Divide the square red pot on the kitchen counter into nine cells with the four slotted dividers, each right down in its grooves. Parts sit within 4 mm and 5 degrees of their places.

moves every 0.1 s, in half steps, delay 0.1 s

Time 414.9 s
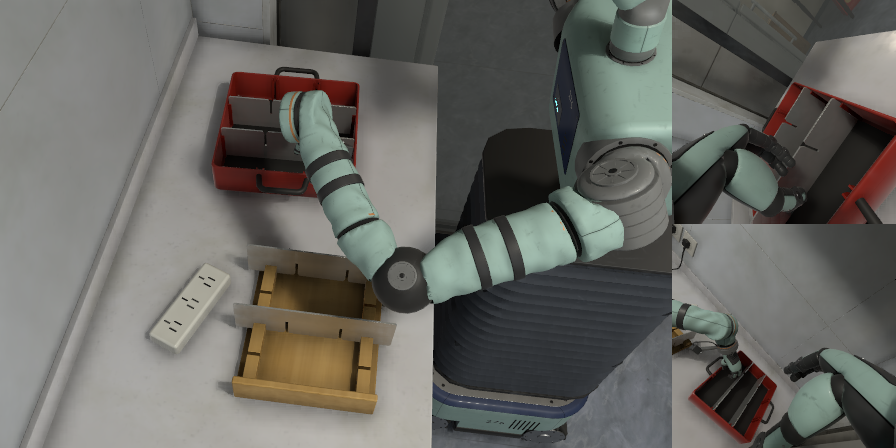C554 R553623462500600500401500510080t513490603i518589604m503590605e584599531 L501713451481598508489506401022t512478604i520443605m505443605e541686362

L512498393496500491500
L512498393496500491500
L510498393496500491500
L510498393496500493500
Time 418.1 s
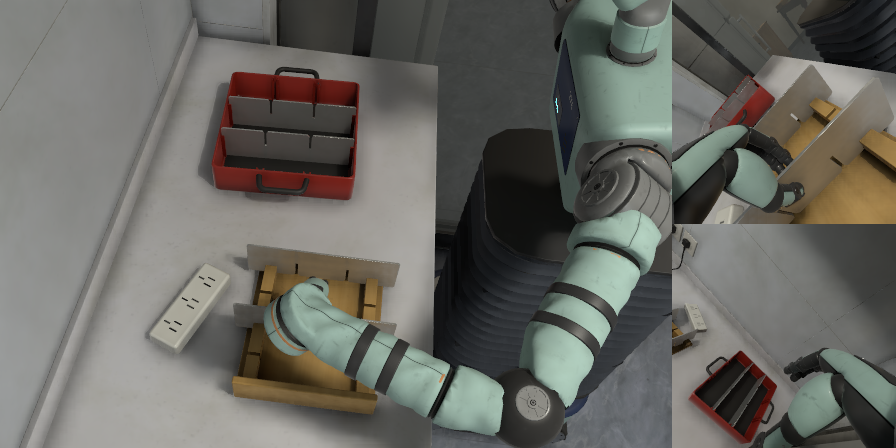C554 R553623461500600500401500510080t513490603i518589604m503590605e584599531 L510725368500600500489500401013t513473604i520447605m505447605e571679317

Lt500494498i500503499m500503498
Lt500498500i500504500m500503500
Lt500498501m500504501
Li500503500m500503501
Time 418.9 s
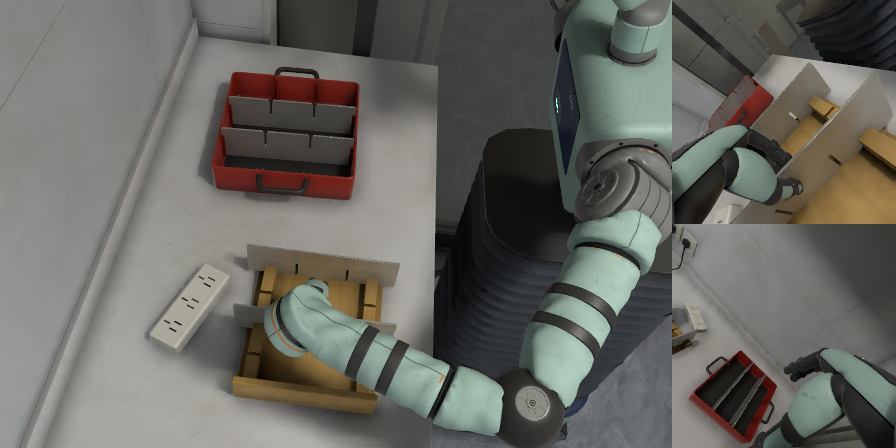C554 R553623461500600500401500510080t513490603i518589604m503590605e584599531 L510725368500600500489500401002t513468605i520453605m506455606e571679317

Lt500496498i500501499m500503498
Lt501491497i499502499m499505498
L501492502t501487495i499502498m499506497
L501482502i499503498
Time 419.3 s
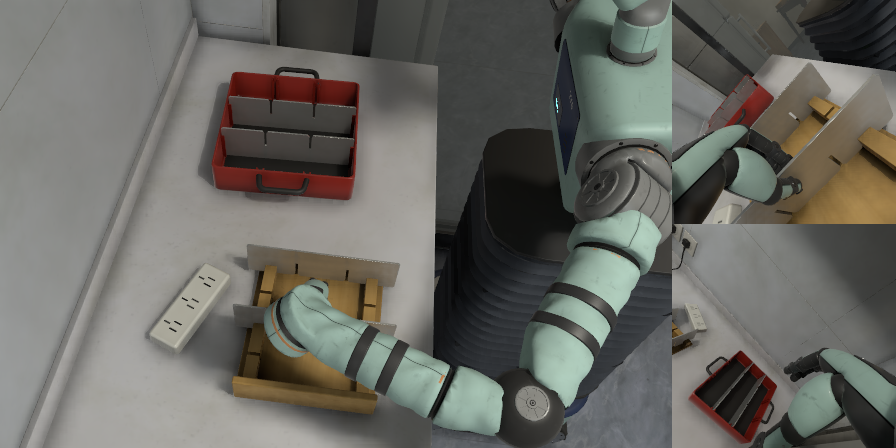C554 R553623461500600500401500510080t513490603i518589604m503590605e584599531 L510725368500600500489500401000t513468605i520455605m506456606e571679317

L504462501t501488496i499504498
L504440501m499507497
L502420501
L501410502
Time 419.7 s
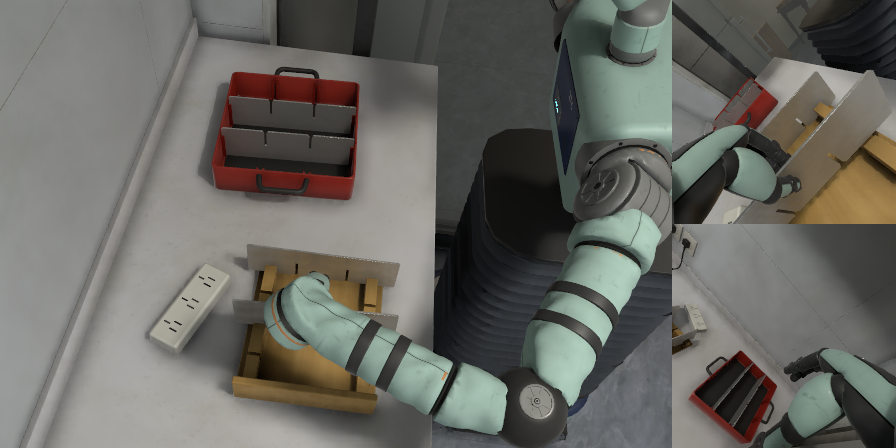C554 R553623461500600500401500510080t513490603i518589604m503590605e584599531 L510718368500600500489500401000t513466604i520455605m505455606e571675317

L503420503
L504442501
L502468501
hold
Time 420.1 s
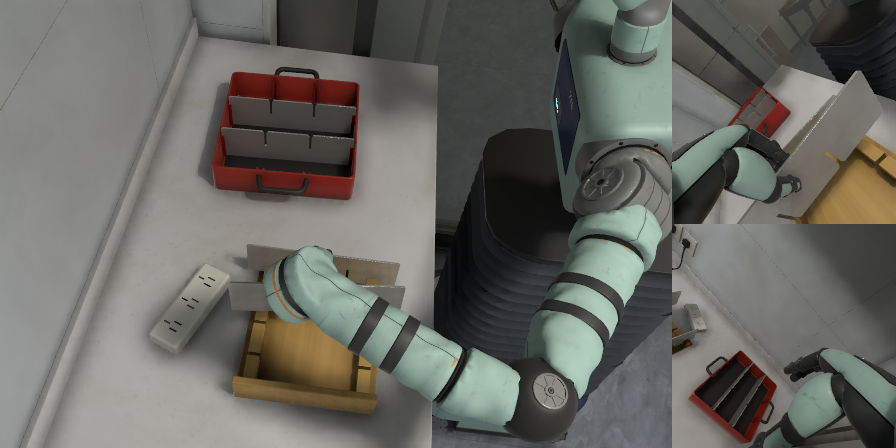C554 R553623461500600500401500510080t513490603i518589604m503590605e584599531 L510704368500600500489500401000t513466604i520454605m504456606e570667316

hold
hold
L502490517500494500500
L503486534499488502500
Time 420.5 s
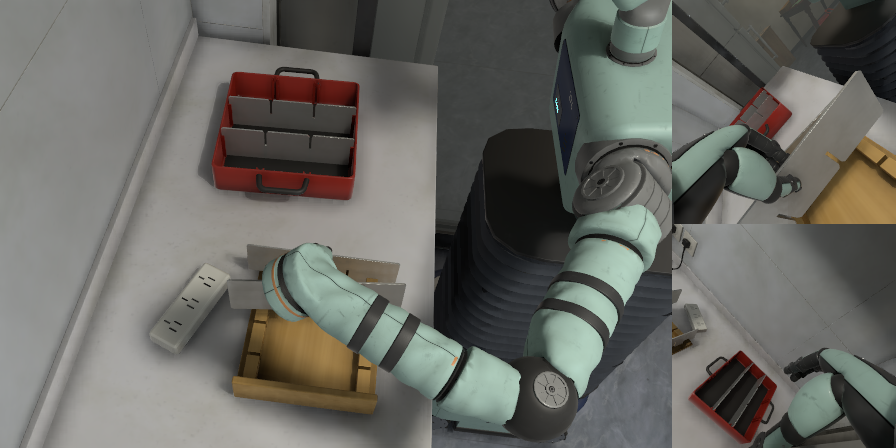C554 R553623461500600500401500510080t513490603i518589604m503590605e584599531 L510702368500600500489500401000t513466604i520454605m504456606e570667316

L502486554499480504500
L501488573501472504500
L502492587501466502500
L501494596499462504500
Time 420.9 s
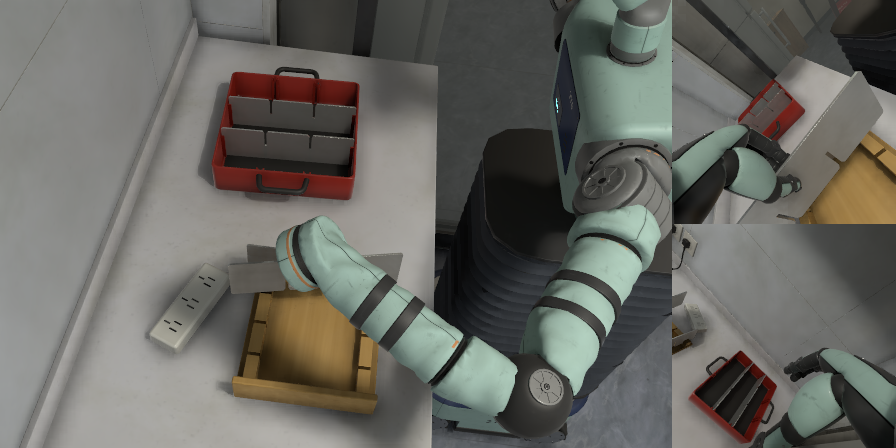C554 R553623461500600500401500510080t513490603i518589604m503590605e584599531 L510700379498600499504499400000t513466604i520454605m504456606e568667317

L503494598499462504500
L502494600501462504500
L502494600501462504500t500489496i499505498
L502496600501462504500
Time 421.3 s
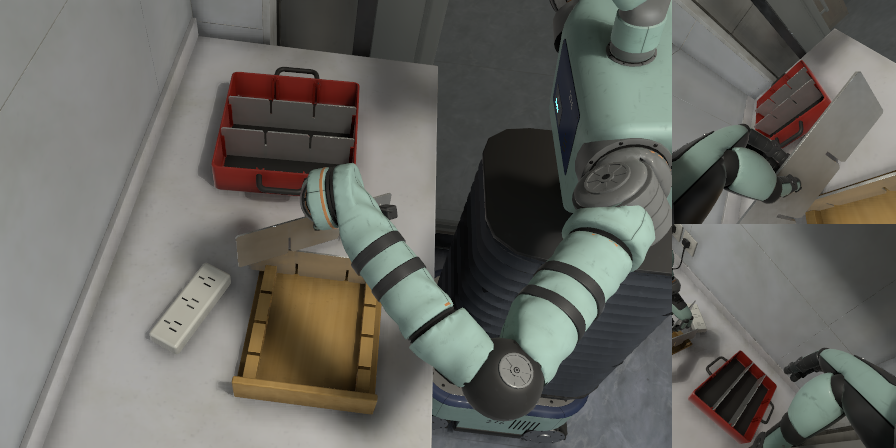C554 R553623461500600500401500510080t513490603i518589604m503590605e584599531 L509699400497600497532498405000t513466604i520454605m504456606e561668323

L503496598500460506500e444512564
L500494599500460506500
L500494599501462504500
L502494600499462504500
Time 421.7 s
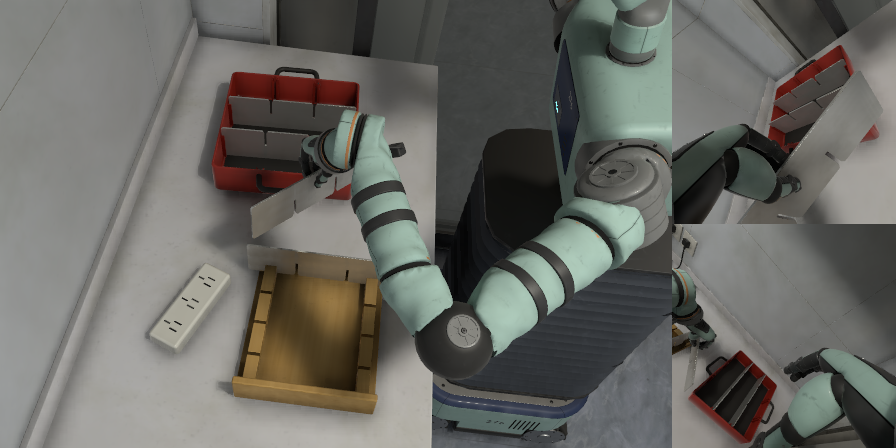C554 R553623461500600500401500510080t513490603i518589604m503590605e584599531 L509699421495600496558499418000t513466604i520454605m504456606e549669336

L503496598498460506500
L501496598498460506500
L500496599499462504500
L500496599501462504500
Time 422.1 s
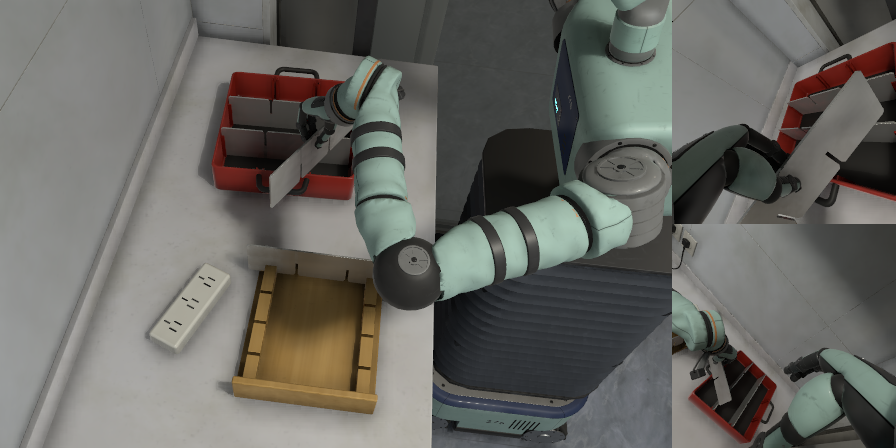C554 R553623462500600500401500510080t513490603i518589604m503590605e584599531 L508699443495600493579500439000t513466604i520454605m504456606e537666358

L501500598500462506500
L501504596498462506500
L503512590498464506500
L502516577498468506500
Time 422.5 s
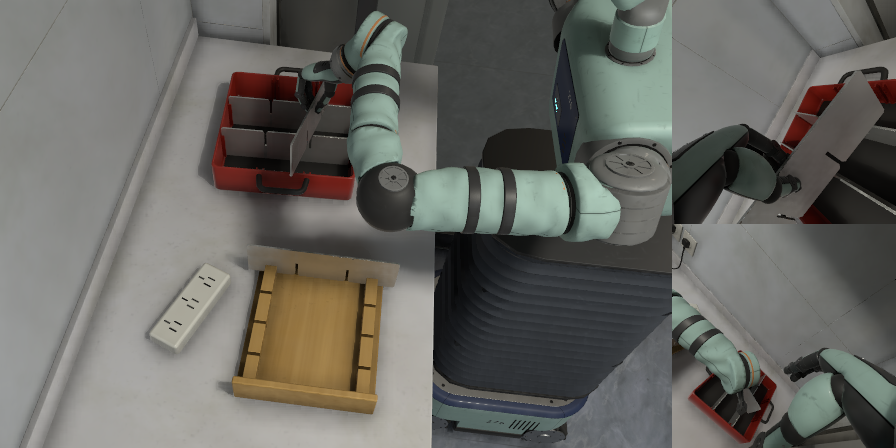C554 R553623462500600500401500510080t513490603i518589604m503590605e584599531 L508700464495599490593502464000t513466604i520454605m504456606e533662385

L501514558501476504500
L502508538501484502500
L502502517
hold
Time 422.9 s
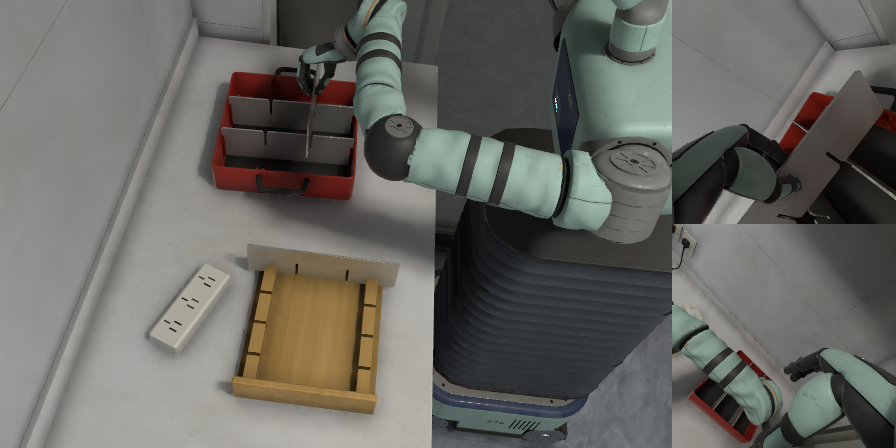C554 R553623462500600500401500510080t513490603i518589604m503590605e584599531 L507704478495599489598503482000t513466604i520454605m504456606e537661403

hold
hold
hold
hold
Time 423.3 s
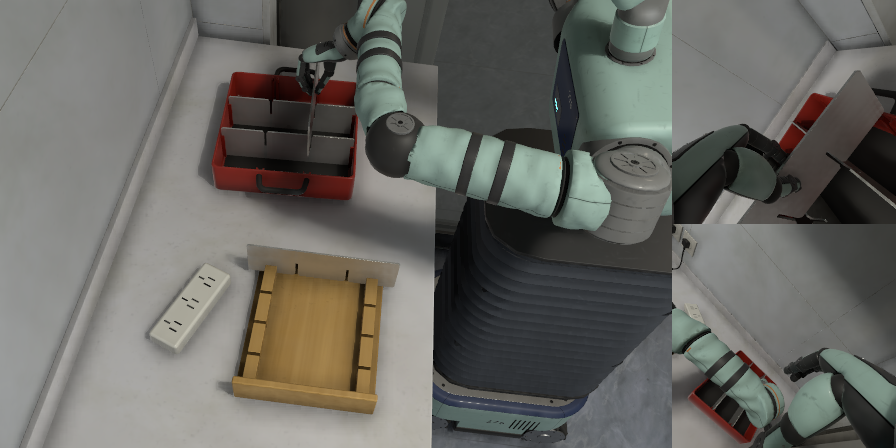C554 R553623462500600500401500510080t513490603i518589604m503590605e584599531 L507704478494599489598504482000t513466604i520454605m504456606e537661404

L503496497t499490496m500507496
L502496494
hold
hold
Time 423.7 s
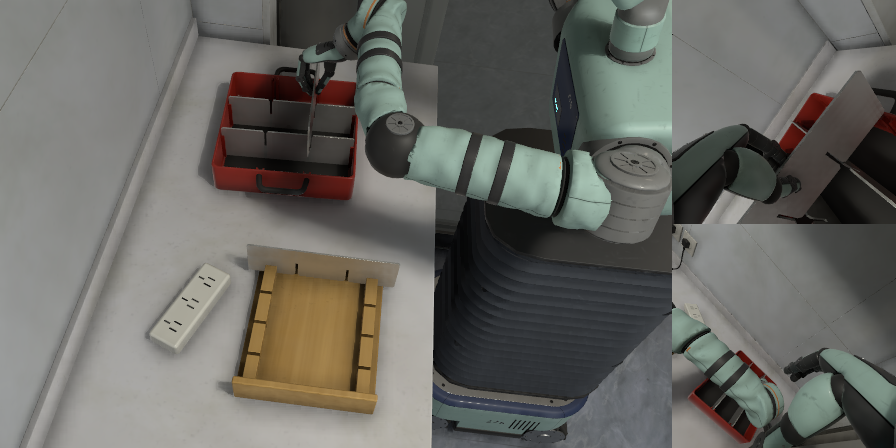C554 R553623462500600500401500510080t513490603i518589604m503590605e584599531 L507704478494599489598504482000t512467604i520455605m505456606e537661403

hold
L502502499499498502500
L502510499499496502500
L502510499
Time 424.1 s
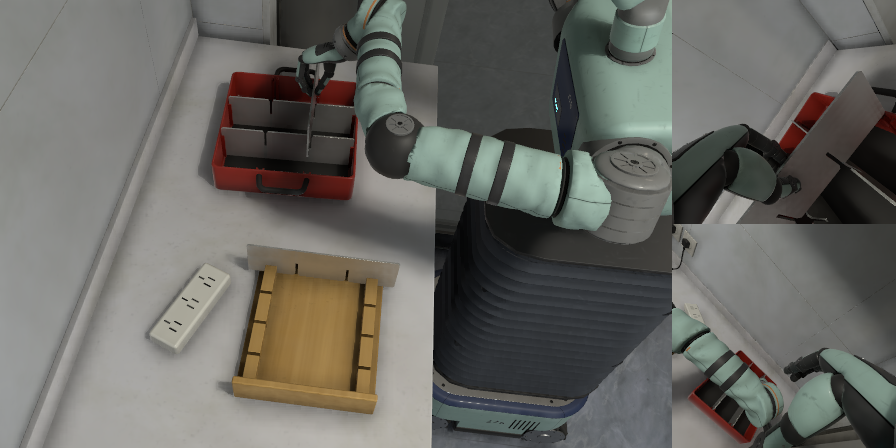C554 R553623462500600500401500510080t513490603i518589604m503590605e584599531 L507705478494599489598504483000t512467604i520455605m505456605e537662403

L502508499
L502512499
L503518497
L502518499502500501500
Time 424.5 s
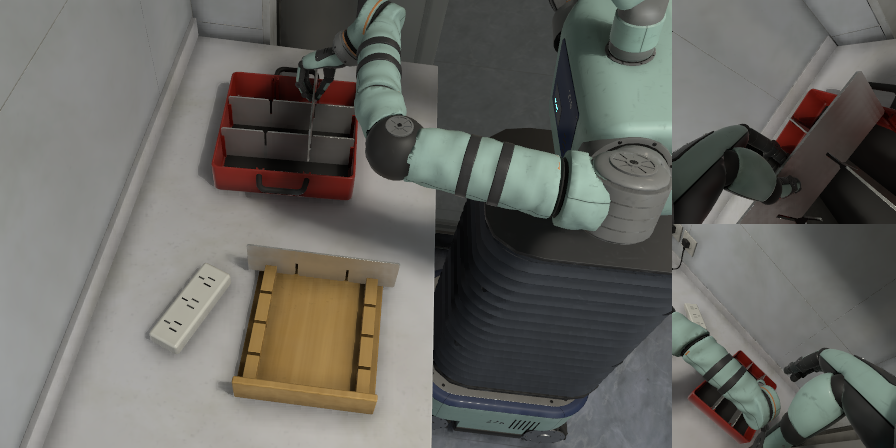C554 R553623462500600500401500510080t513490603i518589604m503590605e584599531 L507708478494599488599504484000t512467604i520455605m505457605e537664404

L504516501
L502512499506500500500
L503508497508500500500
L502508494510500501500
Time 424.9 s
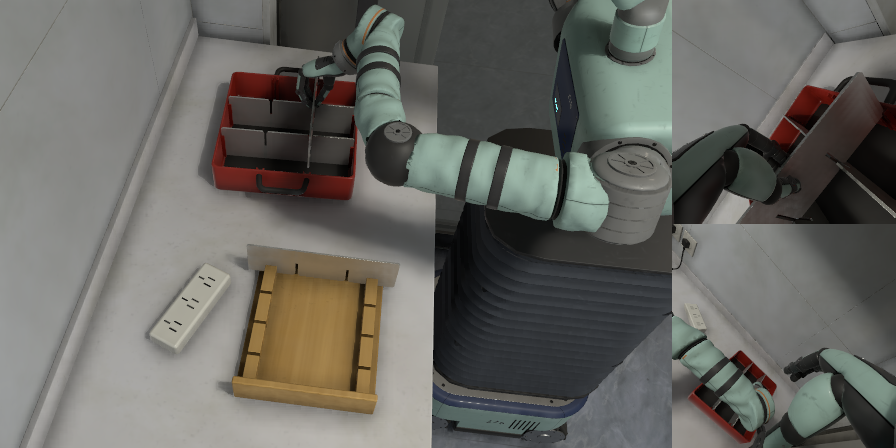C554 R553623462500600500401500510080t513490603i518589604m503590605e584599531 L507713478494599491599505484000t512467604i520455605m505457605e537667403

L502512492511500499500
L502514492508500500500
L502514492504500499500
L502508494502500499500
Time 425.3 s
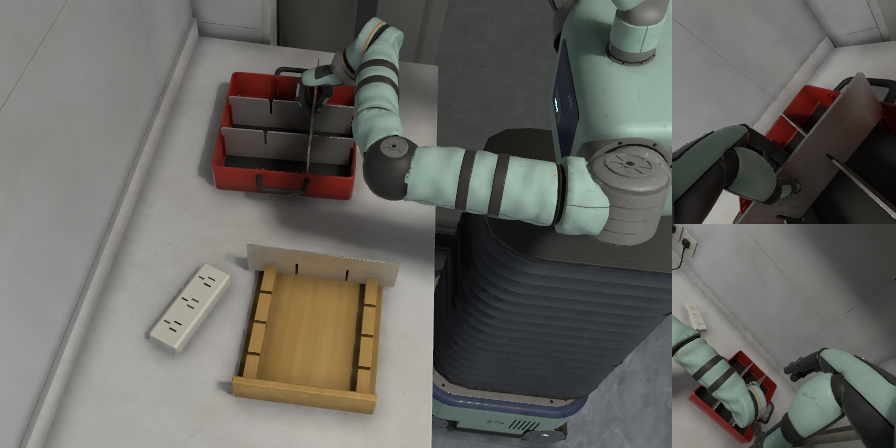C554 R553623462500600500401500510080t513490603i518589604m503590605e584599531 L507716477494600498599506485000t512467604i520455605m505457605e537670399

hold
hold
hold
L502508499
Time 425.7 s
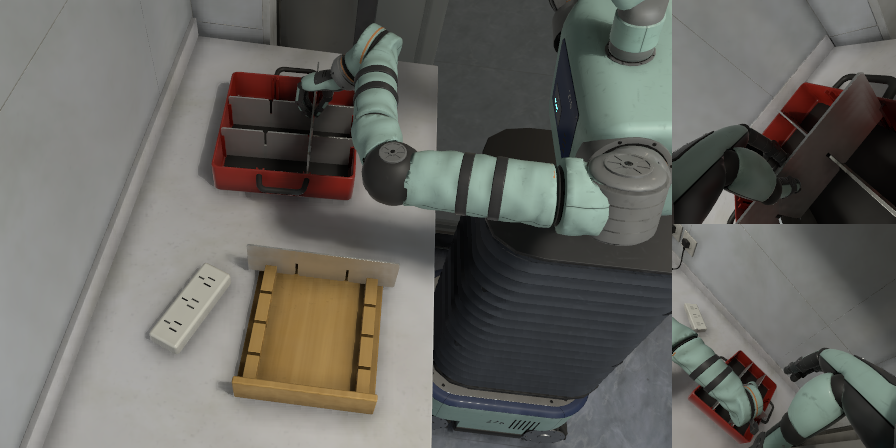C554 R553623462500600500401500510080t513490603i518589604m503590605e584599531 L507717477494600499599505485000t512467604i520455605m505457605e537671398

L502520499
L502528499
L502532499
L502528499
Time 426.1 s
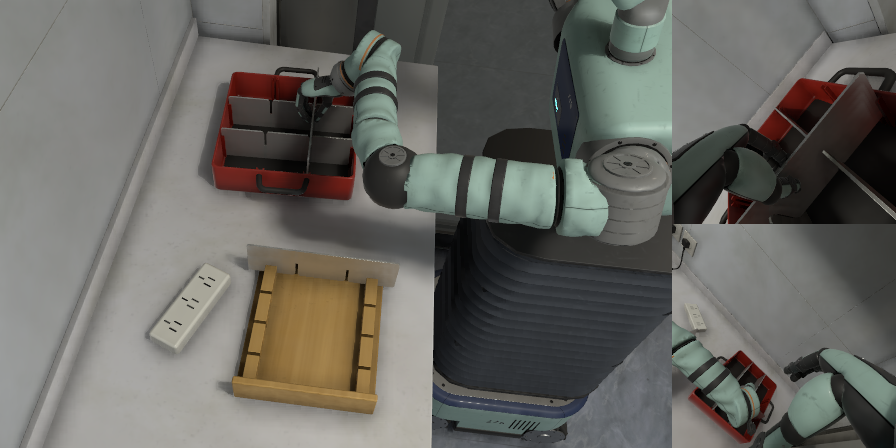C554 R553623462500600500401500510080t513490603i518589604m503590605e584599531 L507722477494600499599505485000t512467604i520455605m505457605e537673399

L502520499t501489497m500506497
L502510499
L502504499t501492498i499504499m500504498
Lt500497499i500501500m500502499
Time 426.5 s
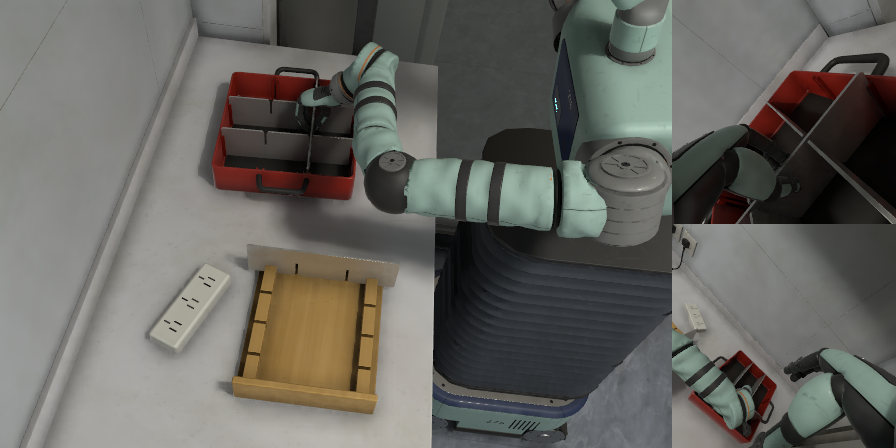C554 R553623462500600500401500510080t513490603i518589604m503590605e584599531 L507727477494600499599505485000t512467605i520455605m505456606e538677399

L502496499t499501500i500499500m499500500
Lt499502500m500499500
Lt499502499i500498499m500498499
Lt500502499i500498499m500498499
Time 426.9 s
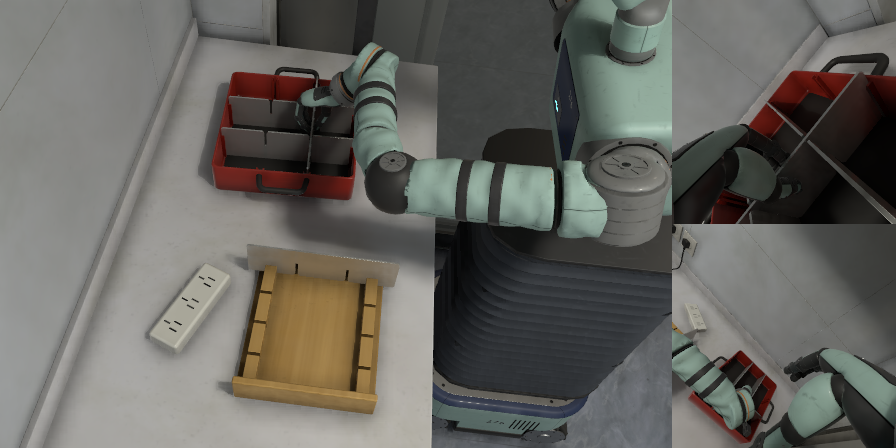C554 R553623462500600500401500510080t513490603i518589604m503590605e584599531 L507727477494600499599505485002t512468605i520453605m505455606e538677399

Lt500505500i500494500m499493500
Li500495501m500493500
Li500497501m500495500
L501496498t501502500i500498501m500497500
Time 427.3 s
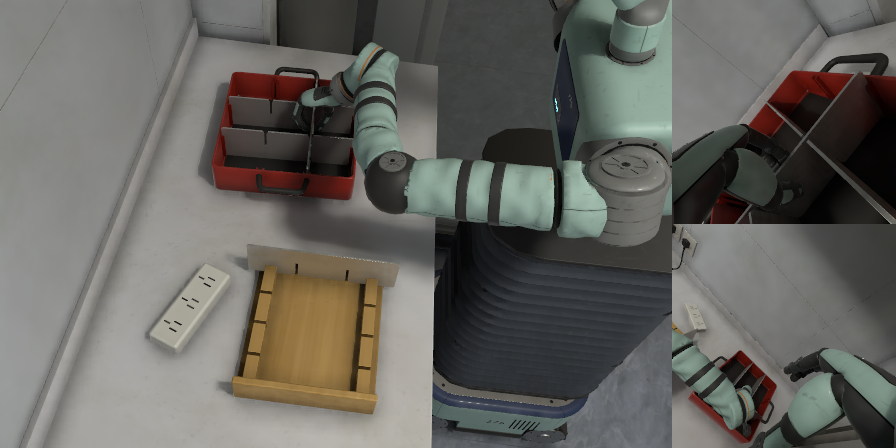C554 R553623462500600500401500510080t513490603i518589604m503590605e584599531 L507727477494600499599505485011t512472605i520449605m505449605e538677399

L501484498t501505500i500496500m500496500
L502468499
L502452499
L503444497
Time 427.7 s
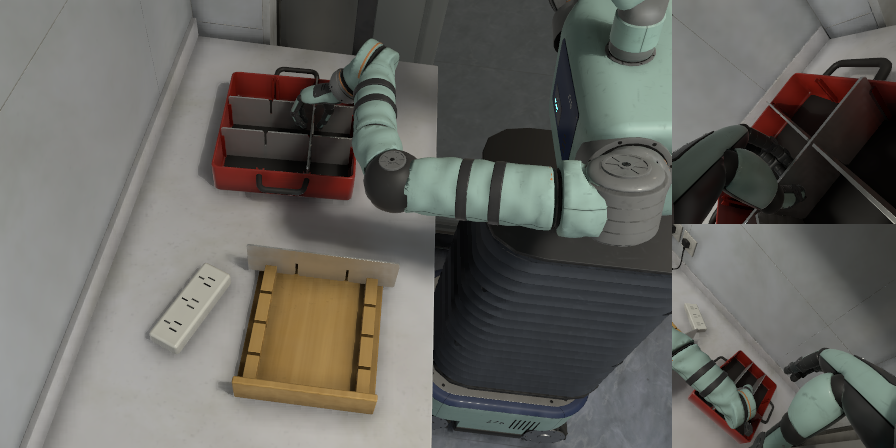C554 R553623462500600500401500510080t513490603i518589604m503590605e584599531 L507724477494600499599505485019t513477605i520445605m505445605e538675399

L503448488500506500500
L504460478500512500500
L504476462501518498500
L505486450501524498500
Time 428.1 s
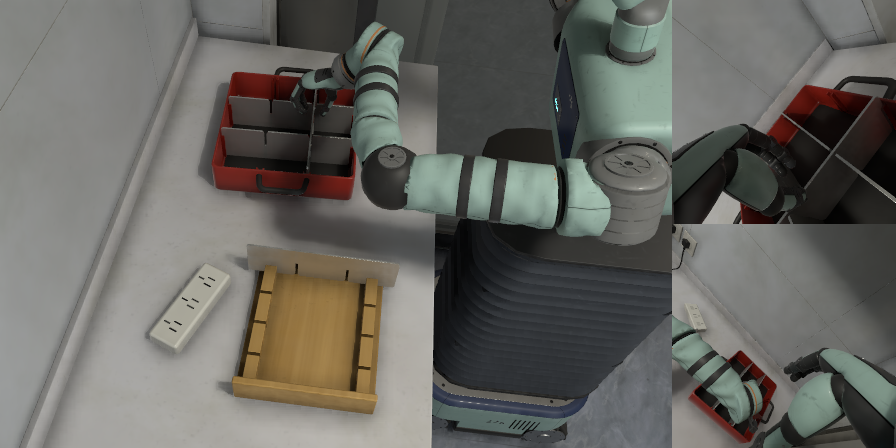C554 R553623462500600500401500510080t513490603i518589604m503590605e584599531 L508714475494600499598506480021t513478605i520444605m505444605e536670395

L505492441501530498500
L505496435499534496500
L505498433499536496500
L505498433501536496500
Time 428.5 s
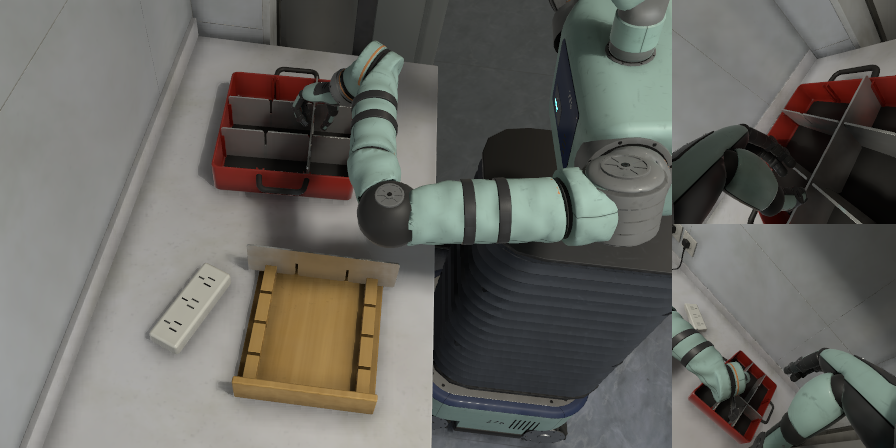C554 R553623462500600500401500510080t513490603i518589604m503590605e584599531 L508713463496600500591504460022t513478605i520444605m505444605e534671378

L505498433501536496500
L505498433499536496500
L505498433500536494500
L505498433502534494500
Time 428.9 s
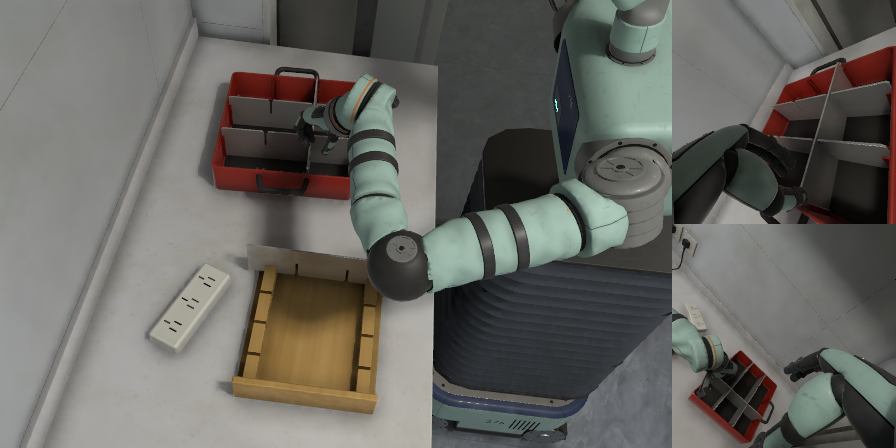C554 R553623462500600500401500510080t513490603i518589604m503590605e584599531 L509713448498600501577502436022t513478605i520444605m505444605e538672359

L505498433501534496500
L505498435499536496500
L503498435499536496500
L505498435501536496500
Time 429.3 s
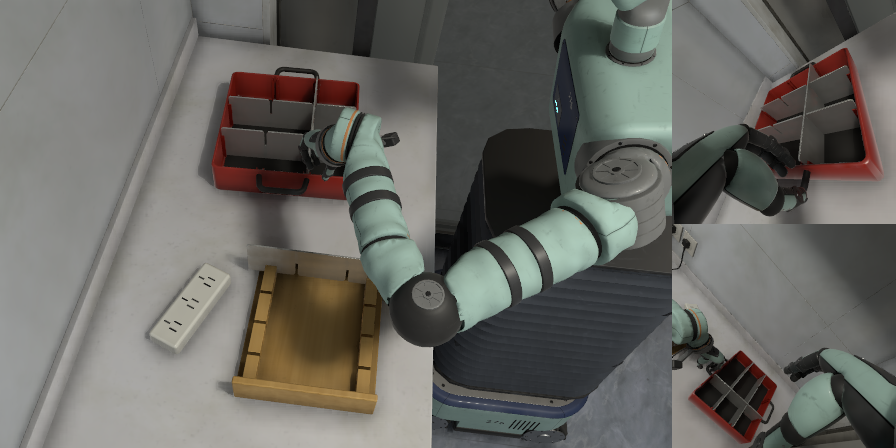C554 R553623461500600500401500510080t513490603i518589604m503590605e584599531 L511713434502600502558501418022t513478605i520444605m505444605e544671343

L505498435501536496500
L505498435500536494500
L505498435500536494500
L505498435501536496500
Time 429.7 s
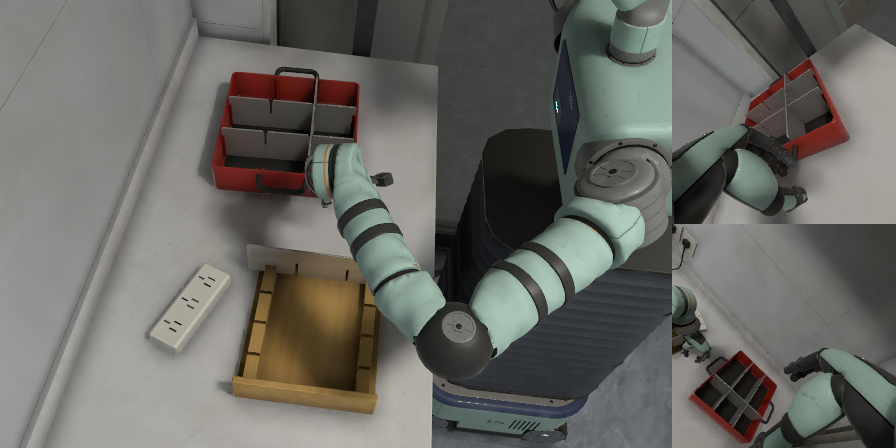C554 R553623461500600500401500510080t513490603i518589604m503590605e584599531 L512713420505600501534500406022t513478605i520444605m505444605e551669333

L505500435501534496500
L504498437499534496500
L505498441499534496500
L506498448499530496500
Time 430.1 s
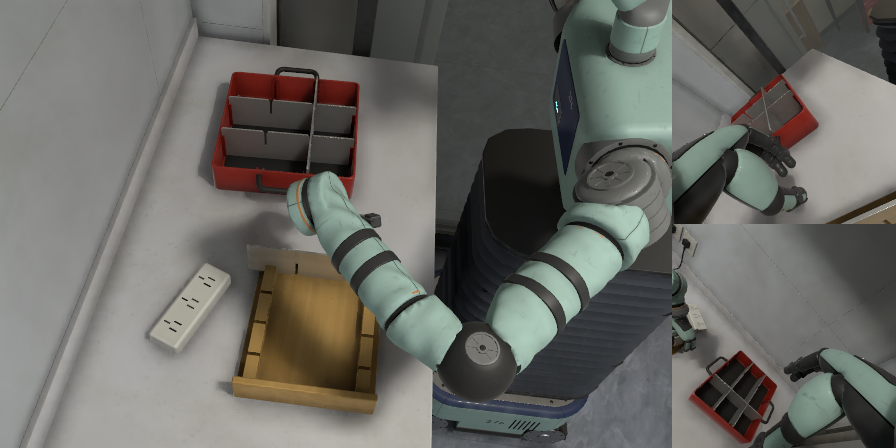C554 R553623461500600500401500510080t513490603i518589604m503590605e584599531 L513713405507600501508500400022t513478605i520444605m505444605e556669327

L503498459501522496500
L503498474501514498500
L503498488498508499500
hold
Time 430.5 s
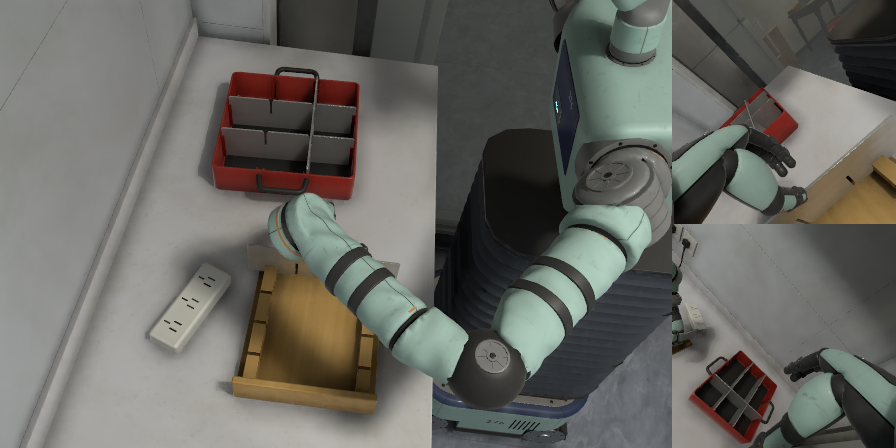C554 R553623461500600500401500510080t513490603i518589604m503590605e584599531 L513713397509600500492501400022t513478605i520444605m505444605e558669325

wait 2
L502496501
hold
L501496502
hold
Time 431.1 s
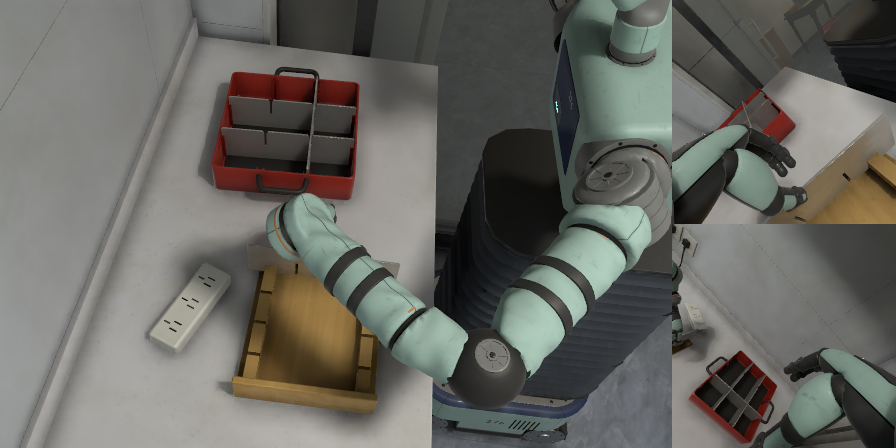C554 R553623461500600500401500510080t513490603i518589604m503590605e584599531 L513713396510600499489500401022t513478605i520444605m505444605e558669325

hold
hold
L501516502
L501534502t500498500i500502500m500502500
L501542502t500495499i500501500
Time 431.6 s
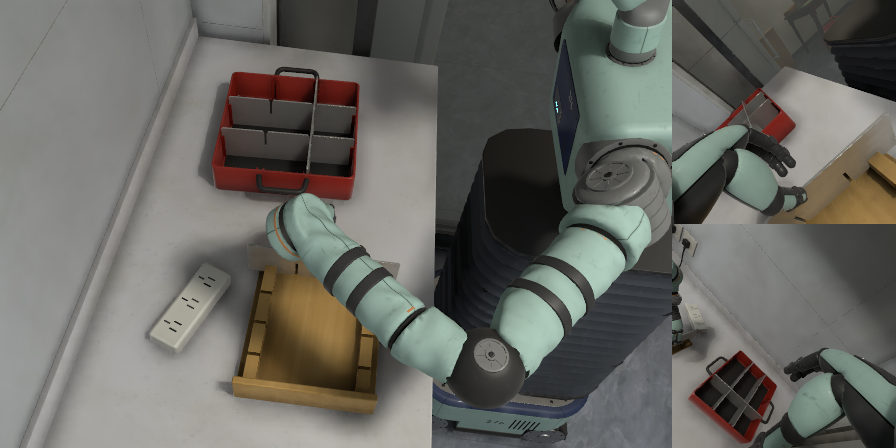C554 R553623461500600500401500510080t513490603i518589604m503590605e584599531 L513714396510600499489500401022t513478605i520444605m505444605e558670326

L502544501t500497500i500501500
L502534501500500500500
L502522501t500496499i500502500m500502499
L504510501t500501500i500501500m501500500
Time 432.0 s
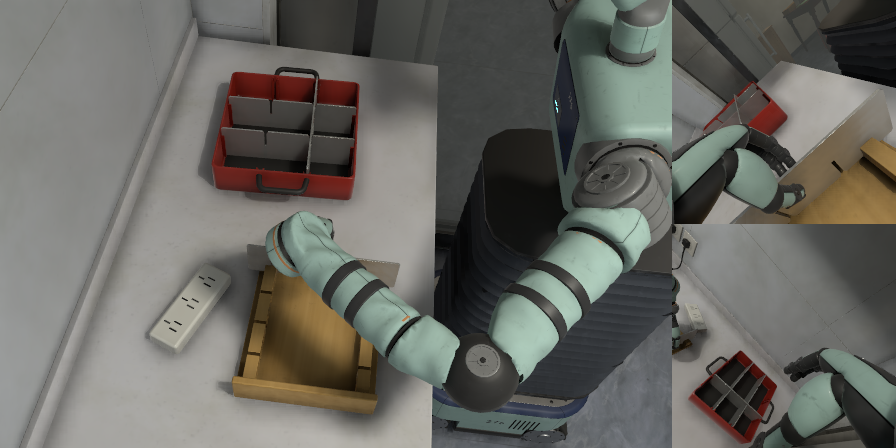C554 R553623461500600500401500510080t513490603i518589604m503590605e584599531 L513724396510599499489500401017t513475604i520445605m505446605e558675326

Lt500497499i500501500m500502500
Lt500500501i500501500
Lt500498500m500501500
Lt500494498i500503499m500502499
Lt500497500i500504500m500504500
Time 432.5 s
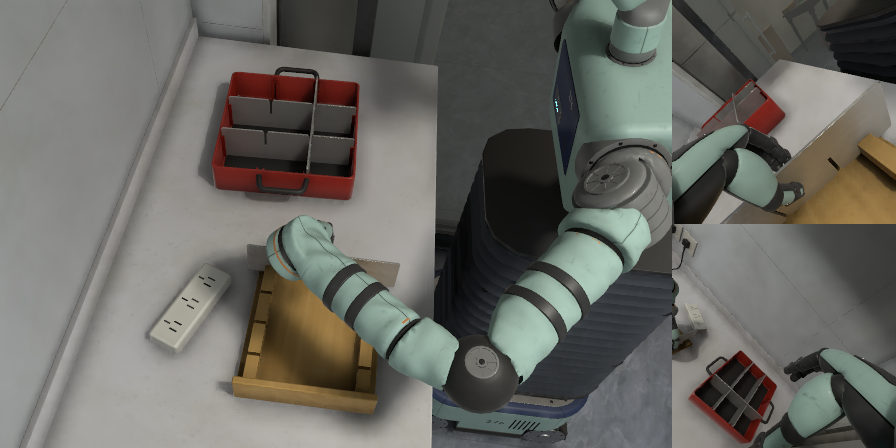C554 R553623461500600500401500510080t513490603i518589604m503590605e584599531 L513726396510600499489500401013t513473604i520447605m505448605e558676326

Lt500498501
Lt500499501i500503501m500504501
Lt500497500i500504500m500504500
Lt500495500i500505500m500505500
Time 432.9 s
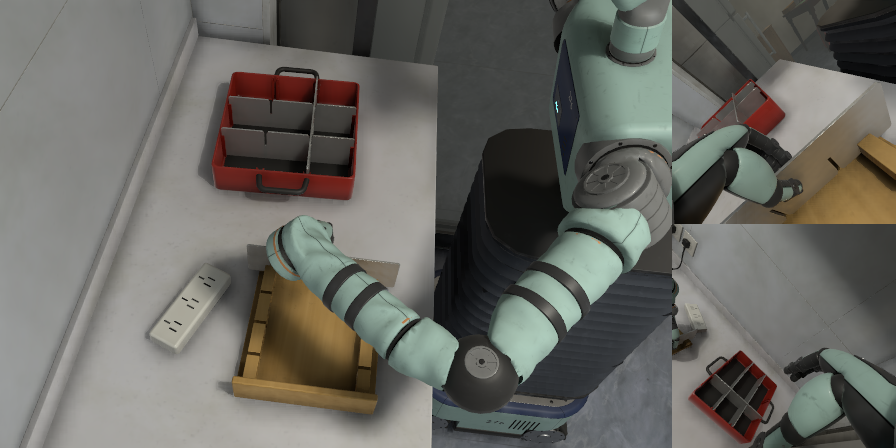C554 R553623461500600500401500510080t513490603i518589604m503590605e584599531 L513726396510600499489500401005t513469605i520451605m505452605e558676326

Li500506500m500505500
Lt500499500m500501500
Lt500495498i499501499m500502498
Lt501490496i499502498m500503497
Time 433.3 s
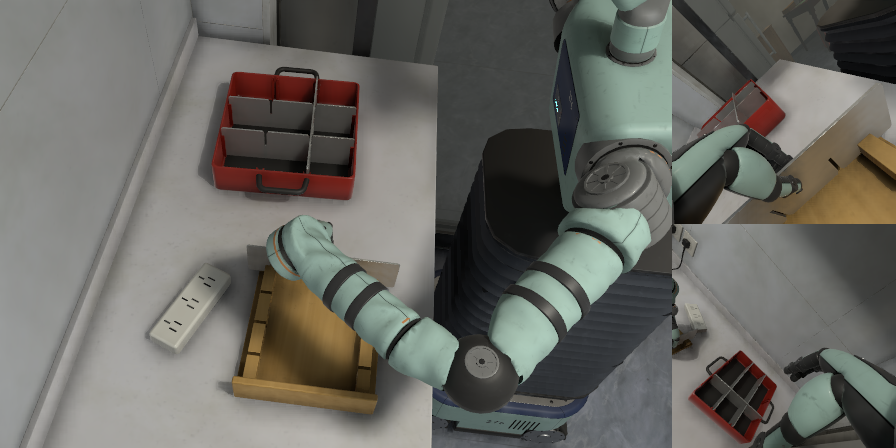C554 R553623461500600500401500510080t513490603i518589604m503590605e584599531 L513725396510600499489500401000t513468605i520455606m505455606e558676326

Lt501488495i499503497m500504497
Li499505498m499505498
L501496502i499506498m499506498
hold
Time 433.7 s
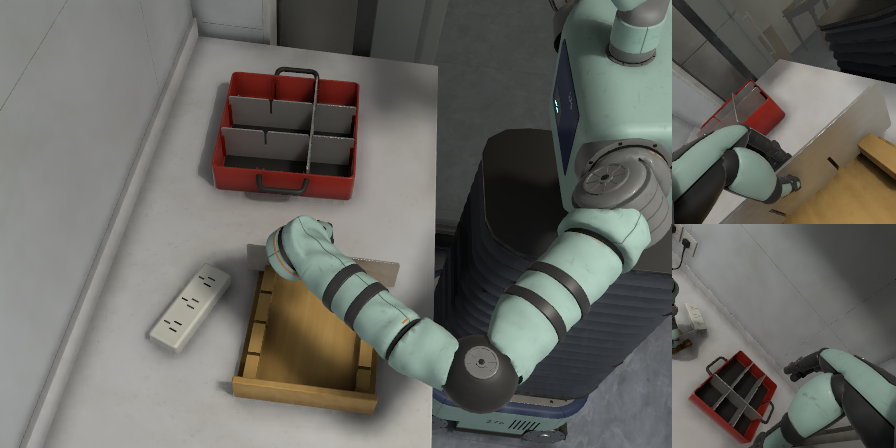C554 R553623461500600500401500510080t513490603i518589604m503590605e584599531 L513726396510600499489500401000t513466604i520454605m506454605e558676326

L502490501t501490497
L502482501
L502462501
L502442501
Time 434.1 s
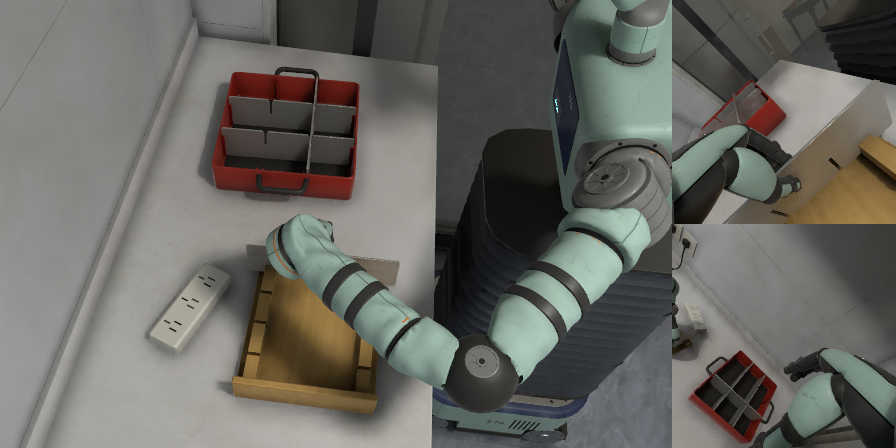C554 R553623461500600500401500510080t513490603i518589604m503590605e584599531 L513724396510600499489500401000t513466604i520455605m505455605e558675326

L501420502
L503408503
L504420501
L502442501
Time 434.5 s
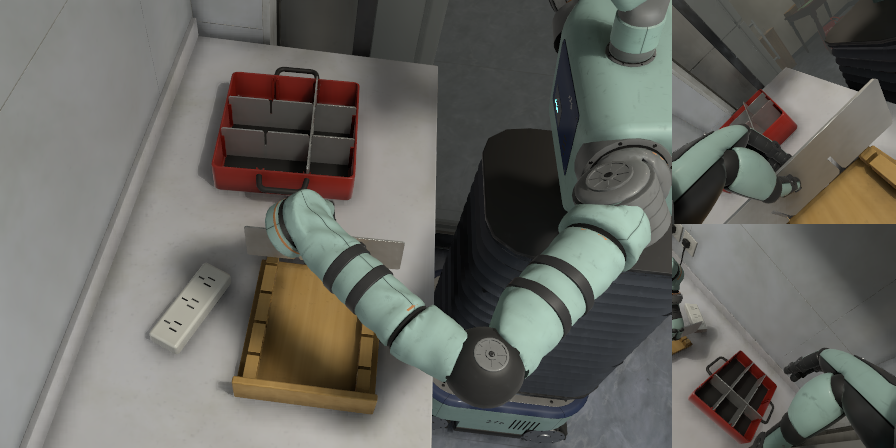C554 R553623461500600500401500510080t513490603i518589604m503590605e584599531 L513709396510600499489500401000t513466604i520455605m505455605e558667325

L501468502
L501488502
hold
hold
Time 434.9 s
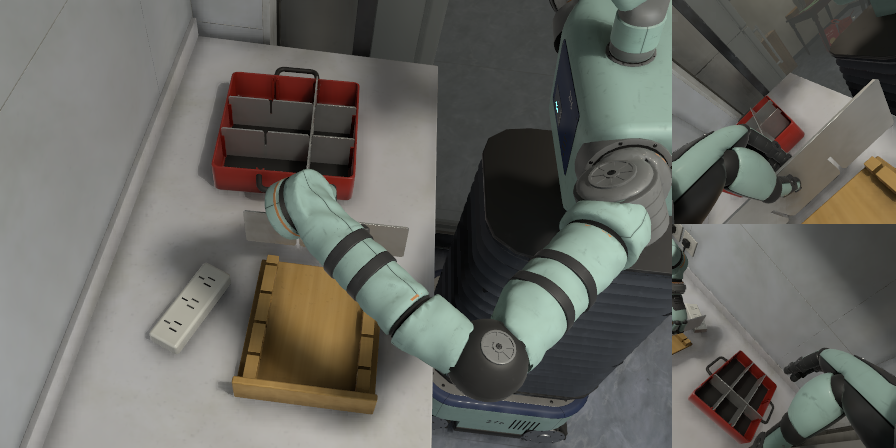C554 R553623461500600500401500510080t513490603i518589604m503590605e584599531 L513701396510600499489500401000t513466604i520455605m505455605e557664325

L499490510500494500500
L496484524500488500500
L492484539499480502500e486490515
L487488550497472503500
